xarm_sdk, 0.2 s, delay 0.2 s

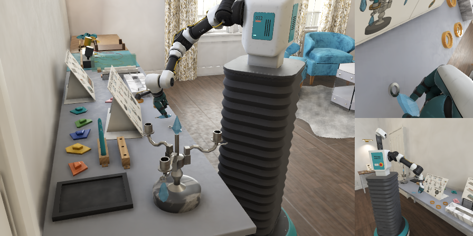R 115 -464 51, -14 48 -87, -63 -72 -29, 12, tips 15 29 125, 15 65 126, 7 45 64, -10 42 58, -21 41 52. Base. Camera 1388 365 697, -79 -47 -40, -51 86 0
arm.set_servo_cartesian([114.8, -464.5, 50.6, -161.4, 23.6, -33.5])
arm.set_gripper_position(102)
arm.move_thumb(14.6, 28.5, 124.5)
arm.move_index(15.0, 65.3, 126.1)
arm.move_middle(7.0, 44.8, 64.3)
arm.move_ring(-10.3, 42.1, 57.5)
arm.move_little(-21.4, 40.7, 52.2)
base.move(0.0, 0.0, 0.0)

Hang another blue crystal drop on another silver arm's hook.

arm.set_servo_cartesian([183.5, -439.0, 54.5, -145.9, 16.9, -18.1])
arm.set_gripper_position(0)
arm.move_thumb(14.5, 37.3, 122.5)
arm.move_index(15.9, 55.4, 123.1)
arm.move_middle(6.0, 44.8, 65.4)
arm.move_ring(-10.6, 43.0, 57.6)
arm.move_little(-20.5, 40.0, 52.1)
base.move(-0.2, -0.2, 0.0)
